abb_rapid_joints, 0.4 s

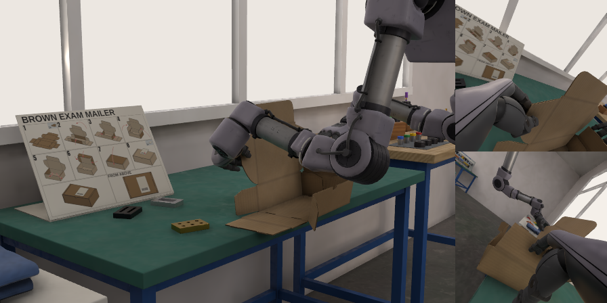R joints 4 17 104 79 -91 -71, 413 -158 907, 4 43 -90, 5 90 43, 90, tips 15 -5 125, 25 98 127, 5 103 125, -16 100 122, -39 98 106. L joints -2 18 109 71 -57 21, 482 161 962, -1 -91 -42, -100 1 1, 0, tips 16 -41 123, 21 -53 125, 5 -52 125, -11 -51 121, -29 -50 109. Torso joints 529. Base. Camera -491 1353 1221, 65 -75 -16, -76 -65 0
T_ROB_R: MoveAbsJ [3.7,16.8,104.5,79.2,-90.7,-71.4], vmax, fine, tool0;
T_ROB_R: g_MoveTo 90.3;
T_ROB_R: Set_thumb [14.8,-4.7,125.0];
T_ROB_R: Set_index [25.1,97.8,126.8];
T_ROB_R: Set_middle [5.0,103.4,125.3];
T_ROB_R: Set_ring [-15.5,99.6,121.6];
T_ROB_R: Set_little [-38.8,97.6,105.5];
T_ROB_L: MoveAbsJ [-2.3,18.1,109.1,71.1,-56.9,20.8], vmax, fine, tool0;
T_ROB_L: g_MoveTo 0.0;
T_ROB_L: Set_thumb [15.6,-41.3,123.3];
T_ROB_L: Set_index [21.0,-53.4,124.7];
T_ROB_L: Set_middle [5.0,-52.1,124.8];
T_ROB_L: Set_ring [-11.1,-50.8,121.1];
T_ROB_L: Set_little [-28.6,-49.6,109.5];
Set_torso [529.1];
Set_base [0.0,0.0,0.0];

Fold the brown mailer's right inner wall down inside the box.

T_ROB_R: MoveAbsJ [4.5,10.2,104.1,72.1,-94.7,-73.4], vmax, fine, tool0;
T_ROB_R: g_MoveTo 38.9;
T_ROB_R: Set_thumb [16.5,31.1,124.2];
T_ROB_R: Set_index [24.0,81.1,126.9];
T_ROB_R: Set_middle [5.0,92.2,125.5];
T_ROB_R: Set_ring [-15.4,94.9,121.5];
T_ROB_R: Set_little [-38.4,93.8,107.4];
T_ROB_L: MoveAbsJ [-3.0,18.2,108.8,71.8,-56.7,19.2], vmax, fine, tool0;
T_ROB_L: Set_thumb [18.7,-73.3,106.3];
T_ROB_L: Set_index [19.0,-33.3,114.6];
T_ROB_L: Set_middle [5.0,-40.3,118.6];
T_ROB_L: Set_ring [-11.2,-46.6,119.2];
T_ROB_L: Set_little [-28.8,-49.5,109.4];
Set_base [0.0,0.1,0.0];
